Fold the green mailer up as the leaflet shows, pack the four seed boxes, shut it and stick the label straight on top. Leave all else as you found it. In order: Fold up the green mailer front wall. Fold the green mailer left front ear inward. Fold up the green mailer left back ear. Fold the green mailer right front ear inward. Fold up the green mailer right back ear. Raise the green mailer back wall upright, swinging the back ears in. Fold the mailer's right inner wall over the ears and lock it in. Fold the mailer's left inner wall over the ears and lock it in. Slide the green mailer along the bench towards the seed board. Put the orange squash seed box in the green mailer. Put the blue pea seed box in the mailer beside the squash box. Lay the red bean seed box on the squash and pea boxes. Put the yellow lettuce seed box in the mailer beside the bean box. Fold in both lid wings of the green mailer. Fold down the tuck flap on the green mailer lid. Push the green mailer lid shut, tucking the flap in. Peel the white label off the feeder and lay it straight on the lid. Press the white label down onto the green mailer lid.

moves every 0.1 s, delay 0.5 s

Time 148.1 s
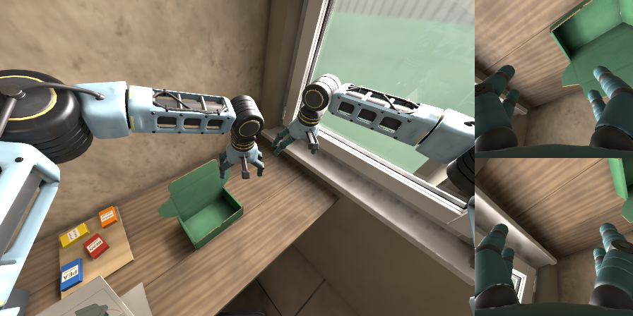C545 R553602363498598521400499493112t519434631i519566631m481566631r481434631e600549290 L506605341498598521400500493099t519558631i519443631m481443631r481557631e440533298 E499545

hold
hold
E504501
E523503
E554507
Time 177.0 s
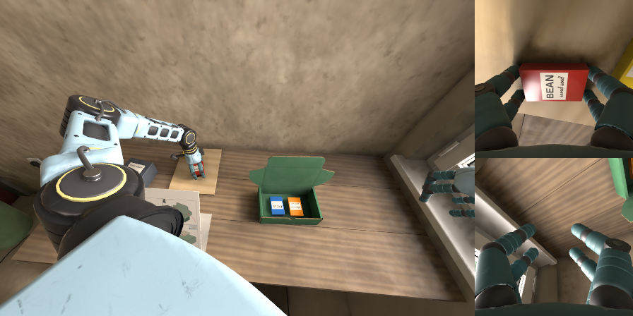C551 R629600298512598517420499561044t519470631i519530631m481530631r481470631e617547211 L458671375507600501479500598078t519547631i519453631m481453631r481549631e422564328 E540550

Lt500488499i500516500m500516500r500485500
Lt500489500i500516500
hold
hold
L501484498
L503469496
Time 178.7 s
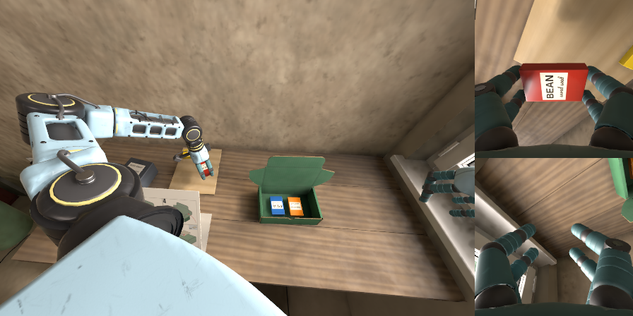C551 R629600298512598517420499561044t519470631i519530631m481530631r481470631e617547212 L470651360506600504452500588074t519545631i519455631m481455631r481546631e412557321 E540550

L549498461499459499500e541511528
L552499470499466500500
L556499477499475500500
L561500486500486500500
L566501493
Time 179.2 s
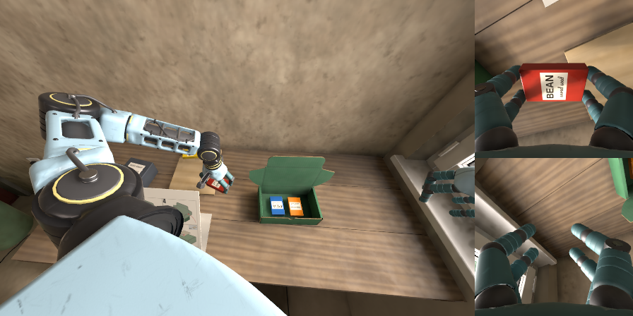C551 R629600298512598517420499561044t519470631i519530631m481530631r481470631e617547211 L487650340503600507410499544074t519545631i519455631m481455631r481546631e417559325 E540550

L572502499500498499500
L578502502e575512507
L581502504e578511500
L580504504e576510493
L568511505
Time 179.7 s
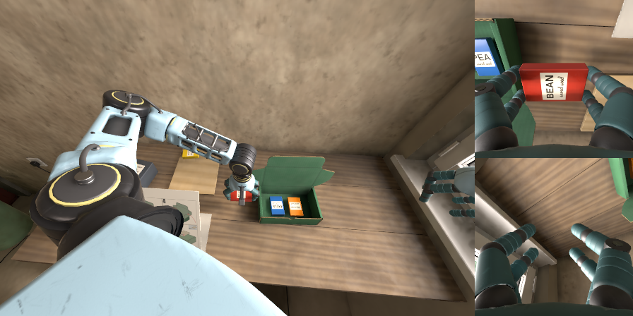C551 R628600298512598517421499561044t519470631i519530631m481530631r481470631e617547211 L510650330499600507400499505074t519545631i519455631m481455631r481546631e438565336 E540550

L552520505
L531532506
L514539507
L503537506
L499529504
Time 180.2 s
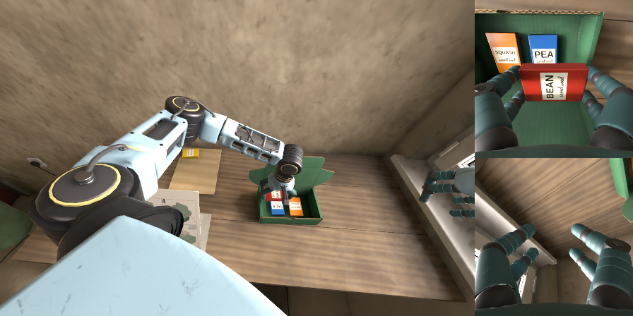C551 R628600297512598517421499561044t519470631i519530631m481530631r481470631e616547211 L543652330499600506400499504074t519545631i519455631m481455631r481546631e469570338 E540550

L498518502
hold
hold
hold
L498499500
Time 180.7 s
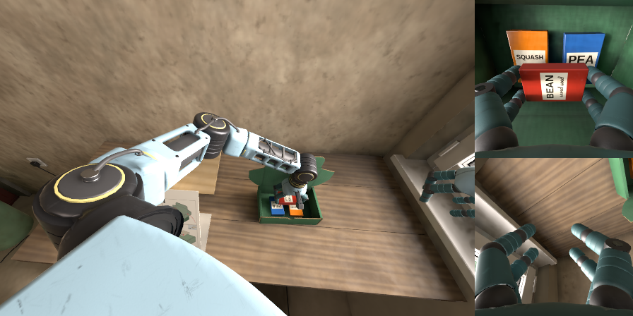C551 R628600297512598517420499561044t519470631i519530631m481530631r481470631e616547211 L555665333499600506400499504074t519545631i519455631m481455631r481546631e485578332 E540550

hold
L498499501t500495500i500508500m500507500r500493500
L498499502t500499500i500499500m500499500r500499500
L498489501t500502500i500498500m500498500r500502500
L498471498t500504500i500496500m500496500r500504500e495485508
L491457495t500502500i500499500m500499500r500502500e486476514
L478453493t500503500i500498500m500498500r500503500
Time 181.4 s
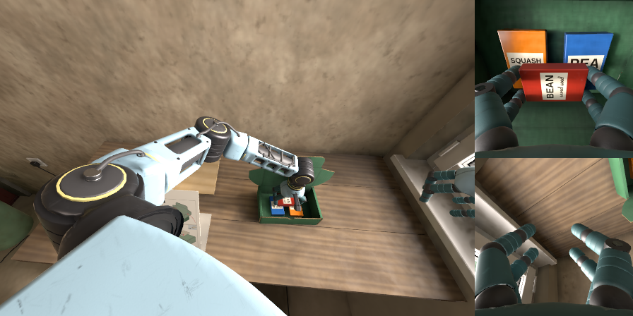C551 R628600297512598517420499561044t519470631i519530631m481530631r481470631e616547211 L554669333500600507400500504074t519545631i519455631m481455631r481546631e485580330 E540550

L459462492t500505500i500496500m500496500r500504500
L438475492
L424487493m500496500
L417494493
L416496494
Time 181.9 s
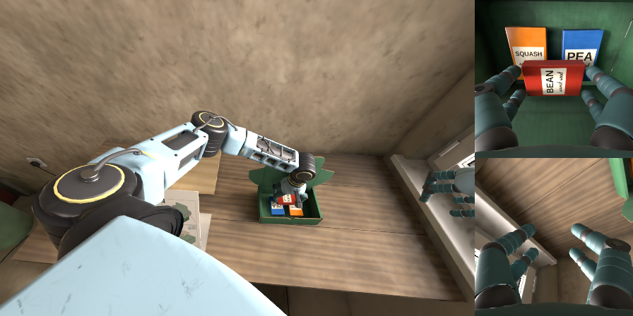C551 R628600297512598517420499561044t519470631i519530631m481530631r481470631e616547211 L554661333500600507400500504081t519548631i519451631m481452631r481549631e482576333 E540550

L416497496
L420498503i500499500r500501500
L425499513500499501500
L431500526500498501500
L437500539500496501500
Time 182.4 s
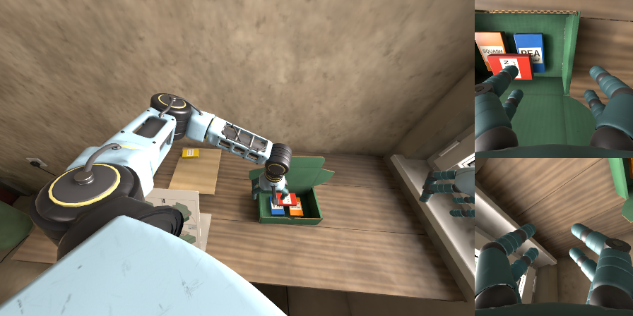C551 R628600297512598517420499561044t519470631i519530631m481530631r481470631e617547211 L529650330501600508400501504089t519553631i519448631m481448631r481552631e458569339 E540550

L443501550500496501500t500501500m500499500r500501500
L447501559500495501500
L450502564500495501500
L452502567500495501500
L452501568501496500500i500499500
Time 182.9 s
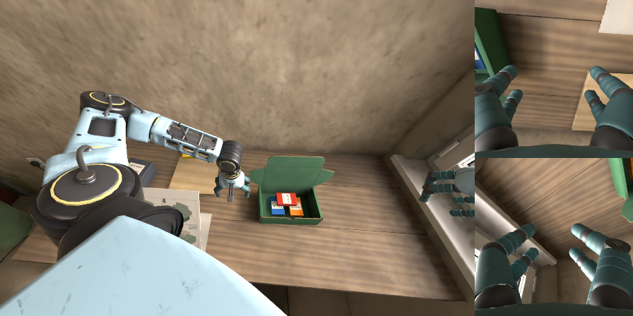C551 R628600298512598517420499561044t519470631i519530631m481530631r481470631e617547211 L497650334501600507400501503090t519553631i519447631m481447631r481553631e426563331 E540550

L452501568501496500500
L452501568501495500500
L452501567501495501500e519504516
L453508563501496501500t500501500i500499500m500499500r500501500
L455518557502497501500
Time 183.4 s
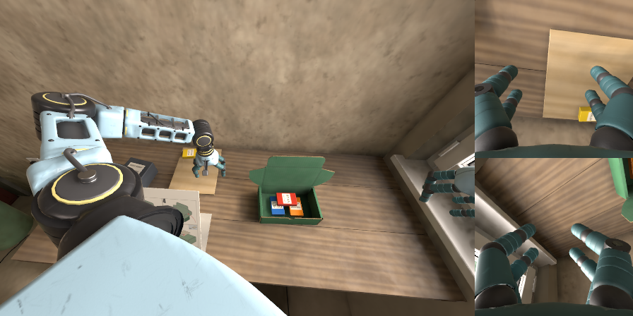C551 R629600298512598517420499561044t519470631i519530631m481530631r481470631e617547211 L474651360500600506400500496091t519554631i519447631m481447631r481553631e416558323 E540550

L464522542
L479515524
L492506509
hold
hold
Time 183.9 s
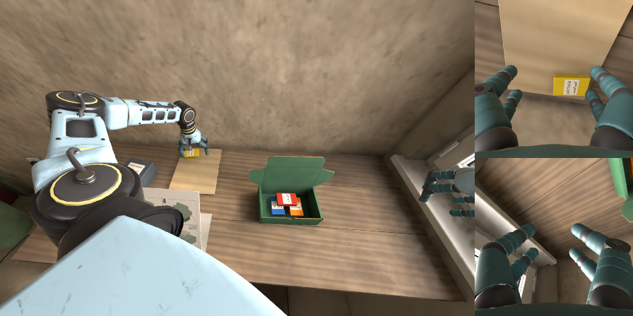C551 R629600298512598517420499561044t519470631i519530631m481530631r481470631e617547211 L454652389500600505401501490092t519554631i519446631m481446631r481554631e421560327 E540550

hold
L501515499500502500500
L501529498500503500500
L501536498
L501532498
